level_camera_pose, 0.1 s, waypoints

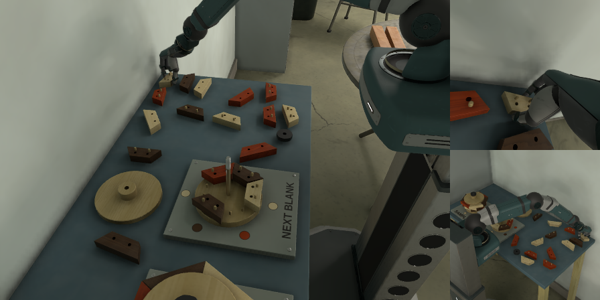R -205 612 1078, -10 99 -9, -69 0 73, 22, tips 15 21 125, 15 72 126, 7 43 72. Base. Camera 631, -1 66 75, 100 1 0
R449653520490599491431500573022t500500500i500500500m500500500 B500500500

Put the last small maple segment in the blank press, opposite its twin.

R449653520466592484456500590018t500503500i500497500
